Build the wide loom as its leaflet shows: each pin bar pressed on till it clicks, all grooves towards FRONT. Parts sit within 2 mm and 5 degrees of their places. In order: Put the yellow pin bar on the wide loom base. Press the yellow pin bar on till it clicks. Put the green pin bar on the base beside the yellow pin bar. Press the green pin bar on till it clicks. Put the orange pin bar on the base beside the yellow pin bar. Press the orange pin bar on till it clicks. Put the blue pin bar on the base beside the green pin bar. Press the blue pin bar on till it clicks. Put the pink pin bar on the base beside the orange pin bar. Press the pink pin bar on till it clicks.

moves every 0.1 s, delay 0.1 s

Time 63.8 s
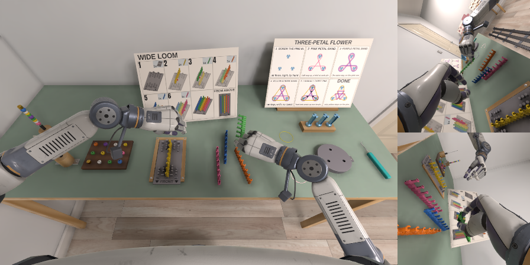C553 R537631336469564570412452506006t516533624i515565626m506543566r490541559l480538556e600625228 L486616337537588530407537506006t515468624i515438626m506456574r490460566l479460559e383592276 E500553

R464498475502493524500 L520502485483503491500
R464499475502494524500 L516509491490502495500
R464499475502493524500 L512513498
R464499476501493522500e467505485 L506510500499500499500
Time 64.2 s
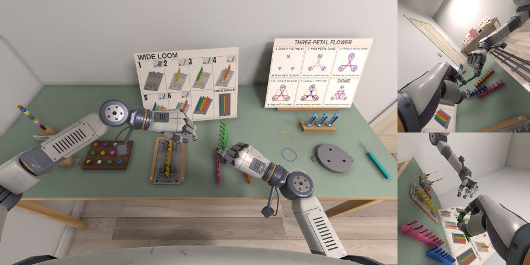C553 R521629325443547567434425497006t516533624i515565626m506543566r490541559l480538556e585630217 L494616331549587508413549499006t515468624i515438626m506456574r490460566l479460559e388597278 E500553

R466499478501494521500e480502491
R473500481501495518500e489501495
R481499486501496513500e493501498
R490500493501498507500e497500500
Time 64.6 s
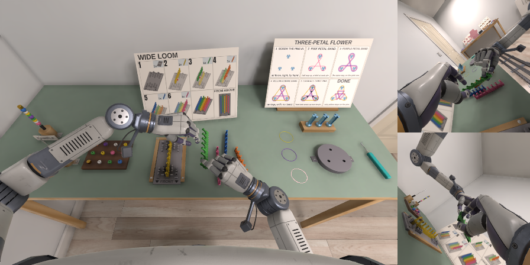C553 R507628315426526562460409491006t516533624i515565626m506543566r490541559l480538556e574631212 L496619331550586507414550499006t515468624i515438626m506456574r490460566l479460559e389599278 E500553

R496500498
hold
R500500500
hold
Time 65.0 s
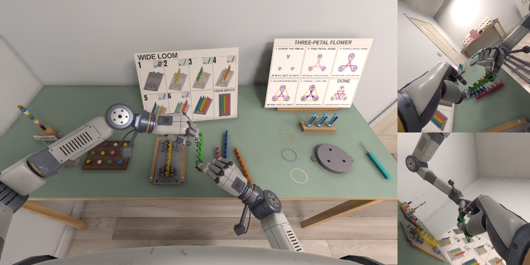C553 R504628313424521561466406490006t516533624i515565626m506543566r490541559l480538556e573631212 L496619331550586507414550499006t515468624i515438626m506456574r490460566l479460559e389599278 E500553

hold
hold
R500501499
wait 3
L504504501501501499500
L507508501501503499500
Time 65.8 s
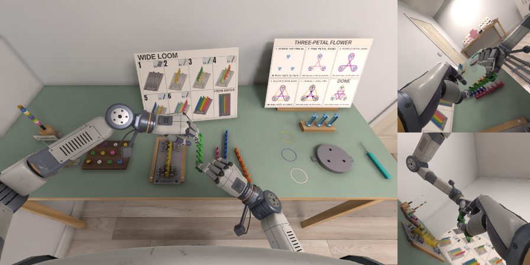C553 R504628313424521561466406490006t516533624i515565626m506543566r490541559l480538556e574631212 L496619331550586507414550499006t515468624i515438626m506456574r490460566l479460559e389599278 E500553

L507509501
L506508501
L505508501500500499500
L505508500
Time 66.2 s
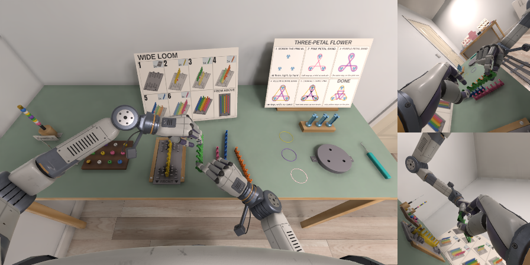C553 R504628313424521561466406490006t516533624i515565626m506543566r490541559l480538556e573631212 L498622331551586507414551502006t515468624i515438626m506456574r490460566l479460559e392601279 E500553

L503505500
hold
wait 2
Lt500497500i500505500
hold
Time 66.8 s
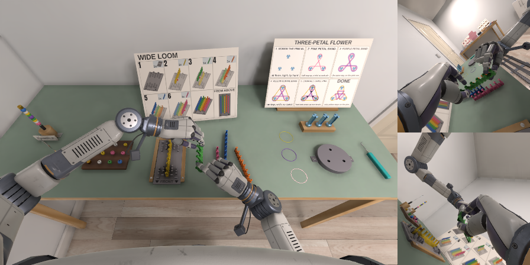C553 R504628313424521561466406490006t516533624i515565626m506543566r490541559l480538556e574631212 L500624331552585507414552502006t515468624i515438626m506456574r490460566l479460559e393603279 E500553

Lt500496500i501506500
Lt500496500i501506500
Lt500496500i501506500
Lt500499500i500503499
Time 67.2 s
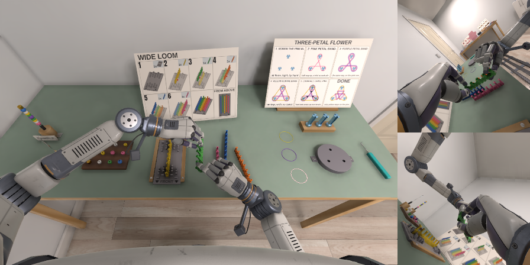C553 R504628313424521561466406490006t516533624i515565626m506543566r490541559l480538556e573631212 L500624331552585507414552502000t515465624i516444626m506456574r490460566l479460559e393603279 E500553

Lt501494498i501507497m501500498r500500498l500500499
Lt501491497i501508496m501500497r500500497l501500497
hold
Lt501490497i501509497m500500497r500500497
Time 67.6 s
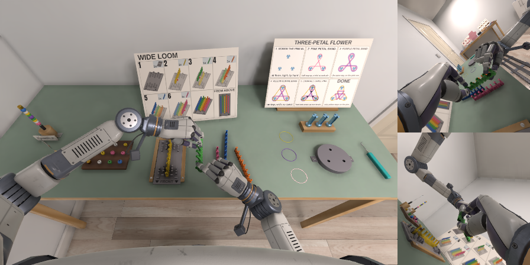C553 R504628313424521561466406490006t516533624i515565626m506543566r490541559l480538556e573631212 L500624331552585507414552502000t515464624i516446625m506456573r490460565l478460558e393603279 E500553

Lt501491497m500500497r500500497l501500498
Lm500500497l500500498
Lm500500497r500500497l500500498
Rt500504499i501495499l500500501 Lt501493498i501507498m500500497l500500498
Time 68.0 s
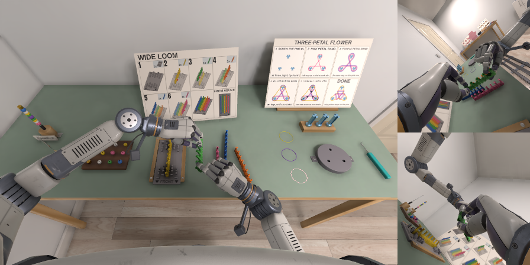C553 R504628313424521561466406490006t516533624i515565626m506543566r490541559l480538556e574631212 L500624331552585507414552502000t515463624i516446625m507456569r490460561l479460555e393603279 E500553

Rt500501500i500500499l500500501 Lt501495499i501505499m500500497r500499498l500499498
Rt500498500i500502500l501500500 Lt501496499i501504499m500500499l500499499
Rt500496500i500504500l501500500 Lr500498500l500499500
Rt499489500i500510500m500500502r500500502l500500501 Lm500500502r500499501l500500501
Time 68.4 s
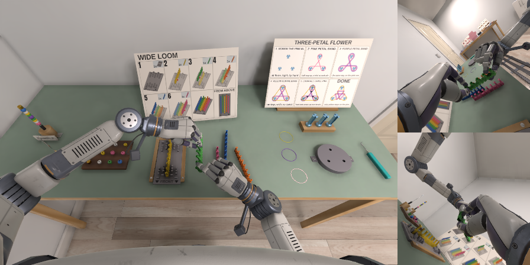C553 R504628313424521561466406490008t516532624i515567626m506543566r490541559l479538556e574631212 L500624331552585507414552502000t515464624i516446626m507456566r490460559l478460553e393603279 E500553

Rt499489500m500500505r500500503
Ri500504499m500500506r500500504l500501502
Ri500499499m500500505r500500504l500500501
Rt500499501m500500503l500500501
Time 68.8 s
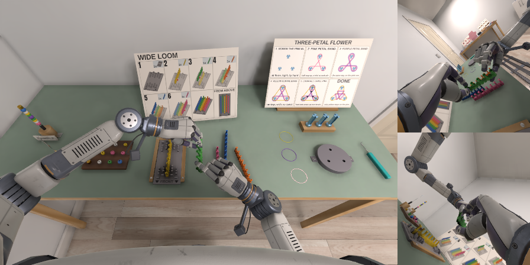C553 R504628313424521561466406490023t515522624i515575626m506543571r490541561l479538558e574631212 L500624331552585507414552502000t515464624i517446626m507456568r490459560l478459554e393603279 E500553

Rm500500502r500500502l500500501
Rr500500502
hold
hold
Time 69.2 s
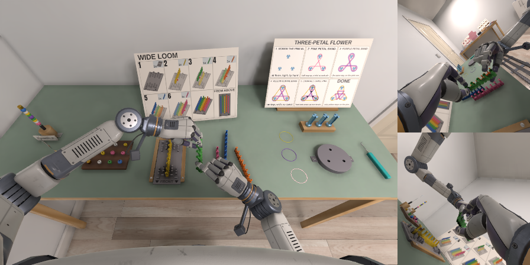C553 R504628313424521561466406490023t515520625i515574625m506543574r490541565l479539559e574631212 L500624331552585507414552502000t515464624i517446626m507456568r490459560l478460554e393603279 E500553

Lt501495499r500500501l501500501
hold
hold
Ll500501501
hold
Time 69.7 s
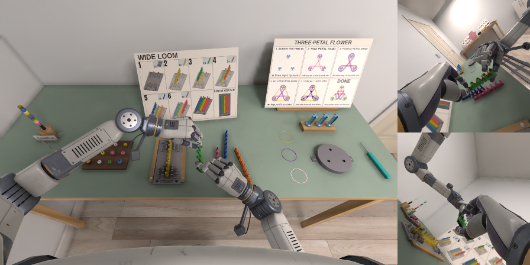C553 R504628313424521561466406490023t515521625i515574625m506543574r490541566l479539559e574631212 L500624331552585507414552502000t515464625i517446626m507456568r490459561l479460555e393603279 E500553

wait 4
R510497492
R520495486500500499500
R524493491501500494500
R521492502502501487500 L499501500500500501500
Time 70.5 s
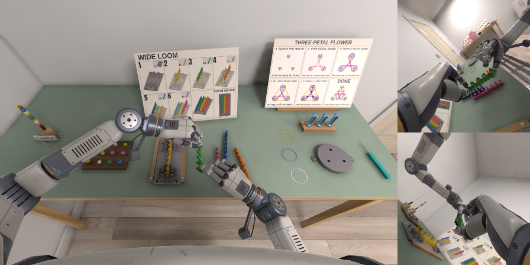C553 R508627310424521561465407490023t515521625i515574625m506543574r490541566l479539559e576630209 L500624331552585507414552502000t515464625i517446626m507456568r490459561l479461555e393603279 E500553

R513494517503502482500e535495517 L490504504499500505500
R506496528503503479500 L479507508499500509500
R502496533504503478500 L469511511499501513500
R502496533504503477500 L463513512499501516500e487479506
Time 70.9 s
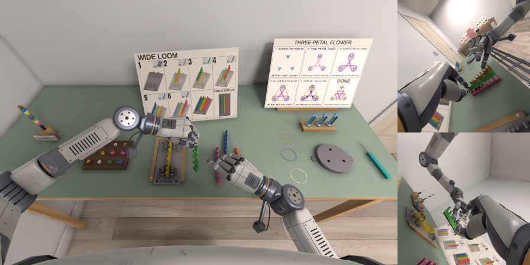C553 R514625316432536564444418488023t515521625i515574625m506543574r490541566l479539559e589627215 L495626333546589506411546501000t515464625i517446626m507456568r490459561l479461555e391600279 E500553

R502497532504503477500 L460514512499500518500
R502497533504503477500 L460515513499500518500
R501496533504503478500 L462516512498500517500
R501497532504503478500 L467516511499501515500
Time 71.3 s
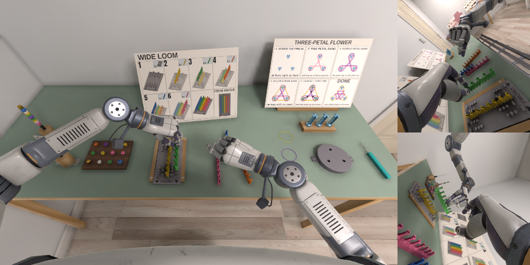C553 R515625330450552570420442486023t515521625i515574625m506543574r490541566l479539559e605622236 L478632338523597504403523501000t515464625i517446626m507456568r490459561l479461555e386592281 E500553

R501498532504503478500 L479517507500501510500
R501498533503503477500e484505537 L490517503500500505500
R501498533503503477500 L497511500
R501498531504503479500
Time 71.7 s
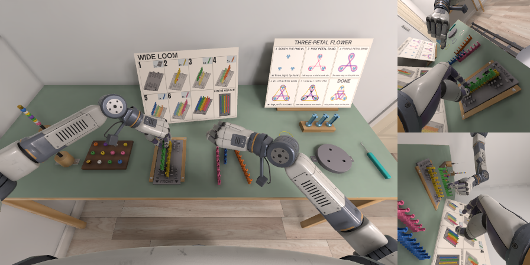C553 R516624344471560575405471487023t515521625i515574625m506543574r490541566l479539559e604621254 L468639340508600503400508502000t515464625i517446626m507456568r490459561l479461555e386590282 E500553

R502498527503503482500
R501499519502502486500
R500499510501501492500
R500499503
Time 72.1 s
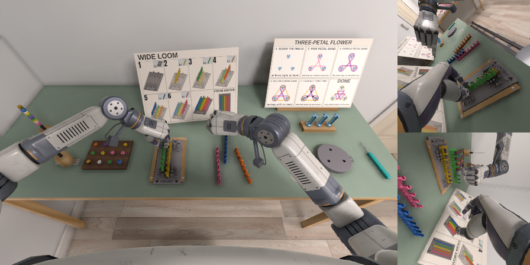C553 R518623355490562578401498490023t515521625i515574625m506543574r490541566l479539559e598620267 L468640340508600503400508502000t515464625i517446626m507456568r490459561l479461555e386591282 E500553

hold
hold
L501508501498501501500
L501516501497502502500
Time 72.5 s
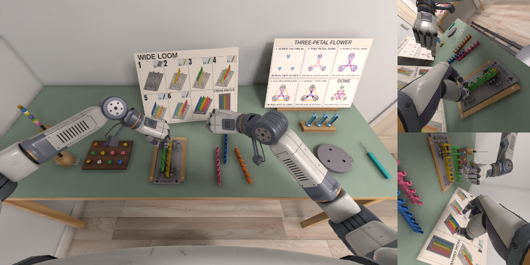C553 R518623356492562578401500490023t515521625i515574625m506543574r490541566l479539559e598620269 L468640341508600503400508502000t515463625i517446626m507456568r490459561l479461555e386591282 E500553

L501517501498502501500
L500513500
L500508500
L500506500
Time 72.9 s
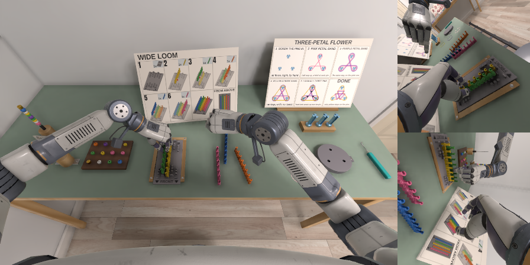C553 R518623356492562578401500490023t515521625i515574625m506543574r490541566l479539559e598620268 L468647340507600500400507504000t515463625i517446626m507456568r490459561l479461555e389593283 E500553

hold
hold
hold
hold
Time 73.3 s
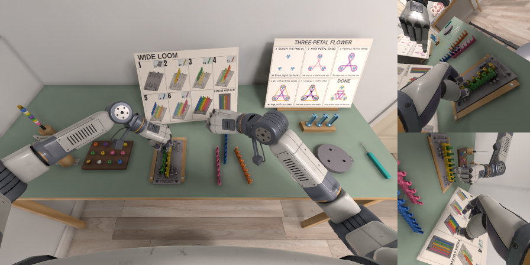C553 R518623356492562578401500490023t515521625i515574625m506543574r490541566l479539559e598620268 L468648341507600500400507504000t515463625i517446626m507456568r490459561l479461555e389594283 E500553

Lt500498499i500502499
Lt500501500i500501500
Lt500502500i500498500
Lt500504500i500496500
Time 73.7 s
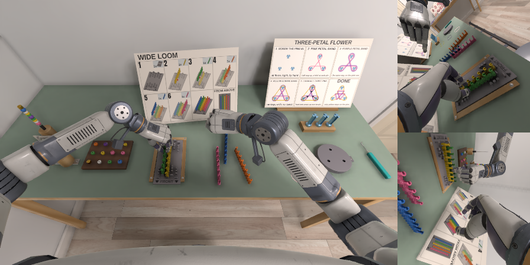C553 R518623356492562578401500490023t515521625i515574625m506543574r490541566l479539559e598620268 L468648341507600500400507504000t515465625i516445626m507456568r490459561l479461555e389594283 E500553

Lt500504500i499495500
Li499495500
L500500500t500501500i499495500
Lt500499500
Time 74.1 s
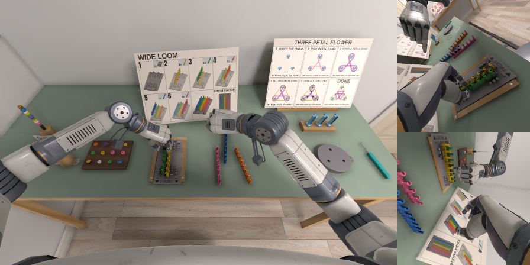C553 R518623356492562578401500490023t515521625i515574625m506543574r490541566l479539559e598620269 L468648341507600500400507504004t515469625i516443625m507456568r490459561l479461555e389594283 E500553

Li499495501
hold
Li499495501
Li500495501
Li500494501
L501497501
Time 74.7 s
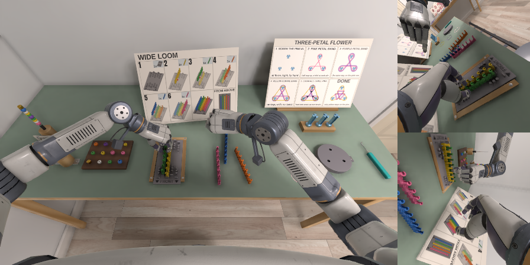C553 R518623356492562578401500490023t515521625i515574625m506543574r490541566l479539559e598620269 L468648341507600500400507504005t515468625i516440625m507456568r490459561l479461555e389594283 E500553

L500492500i499496501
L499489499501500503500
R500500500 L498491499502499507500i499501500m500500502r500500502l500500502
L497495499502498511500i500503499m500501504r500501503
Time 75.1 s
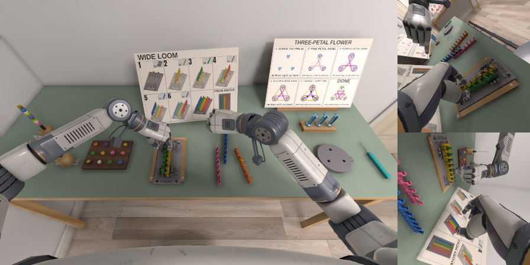C553 R518623356492562578401500490023t515521625i515574625m506543574r490541566l479539559e598620268 L467645341504600501400504503007t515468625i516436626m507456568r490459561l479461555e388592283 E500553

L496498499503498514500
L497499499504498515500m500501503r500501503l500500502e501489510
L497499500504498513500i500501500m499500502
L498499500502498508500m499500502
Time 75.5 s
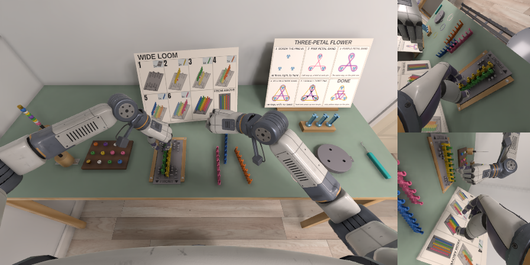C553 R518623356492562578401500490023t515521625i515574625m506543574r490541566l479539559e598620268 L465644340484599506401484500005t515468625i516438625m507457572r490460565l478461558e388589286 E500553

L499500500501499503500r500500501l501500501
Lm500499501
hold
hold
L501504500
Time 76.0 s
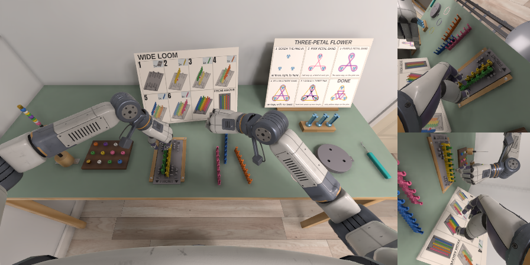C553 R518623356492562578401500490023t515521625i515574625m506543574r490541566l479539559e598620269 L465643340479598507402479498005t515468625i516439626m506456574r490460566l479461559e389587288 E500553

L501508500
L502510499
L503509500
L503511500
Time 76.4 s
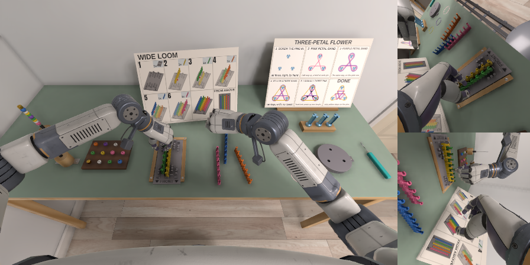C553 R518623356492562578401500490023t515521625i515574625m506543574r490541566l479539559e598620269 L465645341480598507402480498004t515468625i516442625m506456574r490460566l479461559e389588288 E500553

L502513500499500501500i499494502
L500512499i498491503
Li498487504
L497510499i497484505
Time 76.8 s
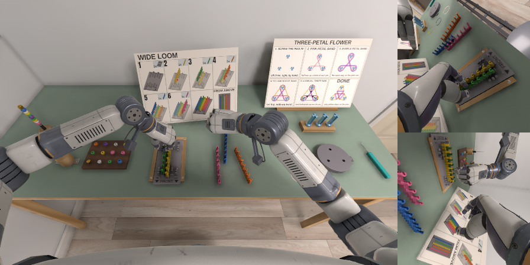C553 R517623356492562578401500490023t515521625i515574625m506543574r490541566l479539559e597620269 L467647341480598507402480498000t515468625i517449622m506456574r490460566l479461559e390589289 E500553

Li497482505
R502501501500501500500t500506500i500495500 L496509499t500505500i496474505
R513501502500504500500i500489501 L494502499i496471504
R527501502500508500500i500490500 L493492499i496469504
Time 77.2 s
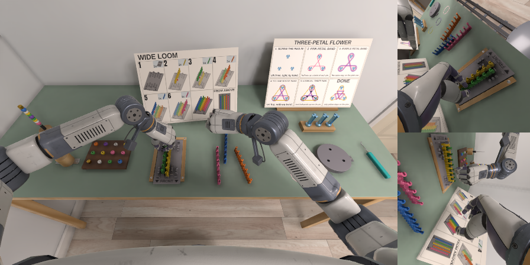C553 R518623356492561578400500490021t515522625i515573625m506543574r490541566l479539559e598620269 L467646341480598507402480498001t515468625i517448623m506456574r490460566l479461559e390589289 E500553

R540500501500511500500t500505500i500495500e516498479 L501480497501500500500i496471502
R548500500500513500500t500501499i500497499e518497475 L514471494504499499500i497477501
R551500499500514500500t500505499i500494499m500500499r500500499e518495475 L529478488508498499500i501508499
R551500499500514500500t500503500i500499500m500500501r500500501e517494475 L541490482510498499500i502516499
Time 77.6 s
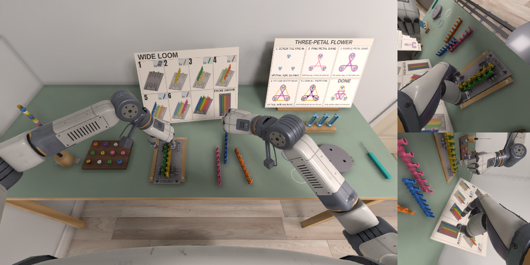C553 R533623356504561579400500505010t515528625i515564625m506543574r490541566l479539559e604619260 L467639339480598509402480497021t515472625i513416626m506456574r490460566l479461559e389586288 E500553

R550500500500514499500t500504499i500498499m500501500r499500500e516494477 L548498480512498499500i502516499
R550501501500514499500t500501500i500503500m500500501r500500501e514493478 L550500480513498498500i501509499
R550501501500514500500e512494479 L550501480512498498500
R550500500500514500500e510494480 L549500479512497498500i500502500
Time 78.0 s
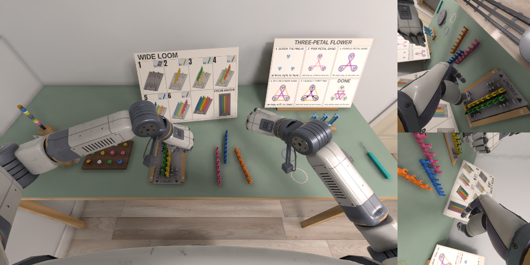C553 R555623356520562576403500525005t515532624i516561625m506544574r490540566l479539559e612616251 L486637332481595524402482491014t515473625i515432625m506456574r490460566l479461559e396592292 E500553

R550500500500514500500e509495481 L549501479513497498500
R550500500500514500500e508495483 L549501480513498498500
R551501501500514499500e506496485 L549501480513498498500
R551501501500514499500e504496487 L549501480513498498500
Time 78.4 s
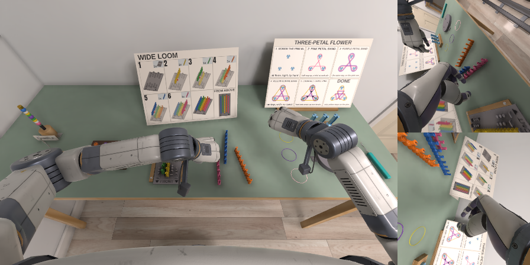C553 R577623357534562571410499544007t515531624i516563625m506543575r490540566l479539559e616614243 L507637325482590540402487485013t515472625i515433625m506456574r490460566l479461559e411601296 E500553

R549500500500514500500e503497489 L549501480513497498500
R548500500500513500500e502498491 L549501479513497498500
R541500501500511500500 L549501480513498498500
R533500501500509499500 L548502480512498498500
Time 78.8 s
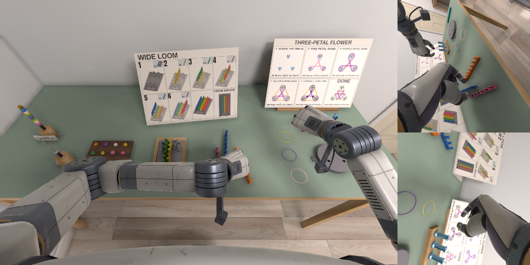C553 R599623357547562563420500560007t515531624i516563625m506543575r490540566l479539559e618612238 L528637317482582555403493479013t515472625i515433625m506456574r490460566l479461559e433611296 E500553

R518500500500506499500 L544507482511498498500
R506500500 L537512485510498498500e536515481
L522518491506499499500e519517477
L507520496e503513483
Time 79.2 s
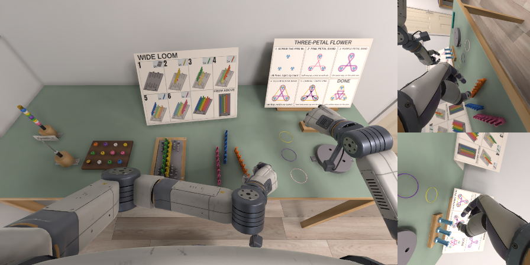C553 R608623357553562558426500567007t515531624i516563625m506543575r490540566l479539559e618612237 L546639310482572567403499475013t515472625i515433625m506456574r490460566l479461559e452617290 E500553

L500514500
hold
hold
hold
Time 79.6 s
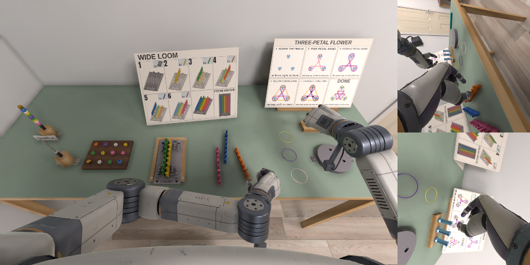C553 R608623357553561558426500567007t515531624i516563625m506543575r490540566l479539559e618612237 L549644309482571568403500475013t515472625i515433625m506456574r490460566l479461559e454620286 E500553

L499506502
L498513504500501500500
L498515505
L499514505
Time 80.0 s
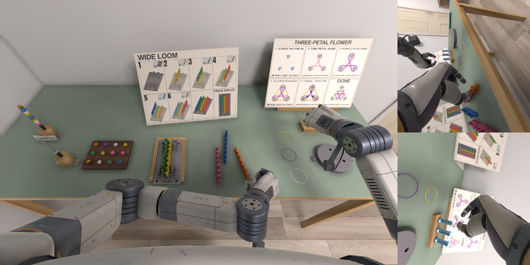C553 R608623357553561558426500567007t515531624i516563625m506543575r490540566l479539559e618612237 L548647310482571568403500475013t515472625i515433625m506456574r490460566l479461559e452620286 E500553

L499513504
L499512503
L499512503
L499511503
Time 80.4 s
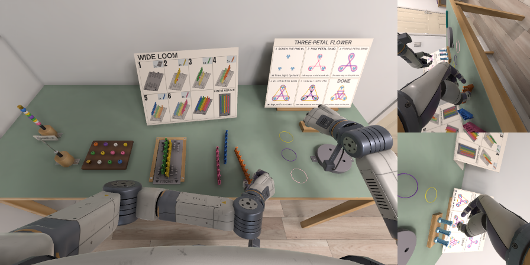C553 R608623357553561558426500567007t515531624i516563625m506543575r490540566l479539559e618612237 L548652312483571568403500476013t515472625i515433625m506456574r490460566l479461559e451621285 E500553

L499508503
hold
L500500500
hold
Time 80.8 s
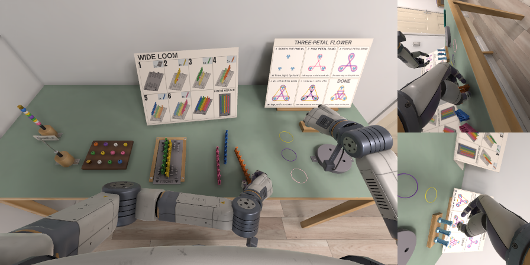C553 R608623357553561558426500567007t515531624i516563625m506543575r490540566l479539559e618612237 L548656313483571568403500476013t515472625i515433625m506456574r490460566l479461559e450621284 E500553

Lt500495500i500505500
hold
Lt500495500i500506500
Lt501495500i501506500
Lt501495500i501506500
